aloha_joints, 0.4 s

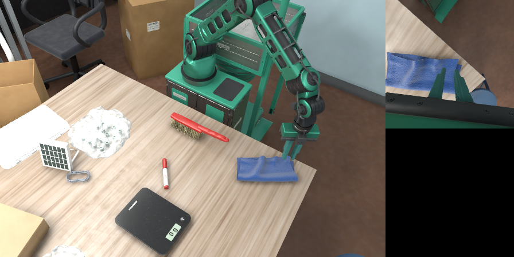R joints -61 35 11 96 10 48 30, 500 519 58, 0 0 -100, -54 84 0, 22. Camera 1374 578 1046, -58 -34 -74, -55 84 5
[-1.070, 0.613, 0.185, 1.676, 0.178, 0.845, 0.515, 0.17]

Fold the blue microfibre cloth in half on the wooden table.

[-1.085, 0.663, 0.160, 1.688, 0.154, 0.784, 0.567, 0.17]
